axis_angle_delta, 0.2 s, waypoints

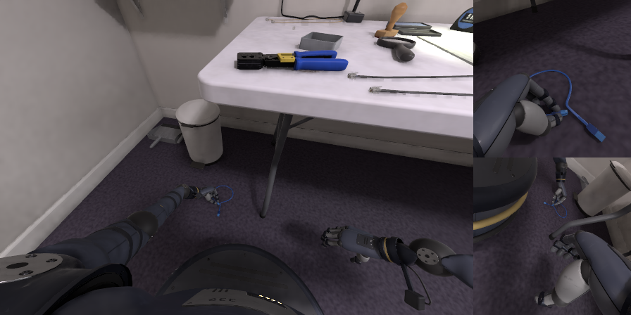R 289 -311 257, 0 0 -100, 42 91 0, 75, tips 15 2 124, 21 92 125, 4 92 125, -12 93 122, -28 94 108. L 516 189 14, -20 -46 -87, -92 40 0, 0, tips 16 -36 124, 19 -52 125, 6 -44 67, -9 -40 59, -21 -39 54. Base. Head 9 49. Camera 127 12 864, 65 10 -75, 15 -99 0

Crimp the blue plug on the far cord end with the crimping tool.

right position: 0.0 0.0 0.0; gripper: 7.5; thumb: 0.0 -0.1 0.0; index: 0.0 0.0 0.0; middle: 0.0 0.0 0.0; ring: 0.0 0.0 0.0; little: 0.0 0.0 0.0
left position: 0.0 0.0 0.0; rotation: 0.28 -0.96 0.09 0.1; thumb: 0.0 -1.5 -0.5; index: 0.0 1.4 -0.6; middle: 0.0 0.0 -0.3; ring: 0.0 -0.1 -0.2; little: 0.0 -0.1 -0.2
base: 0.0 0.0 0.0
head: 0.1 0.0
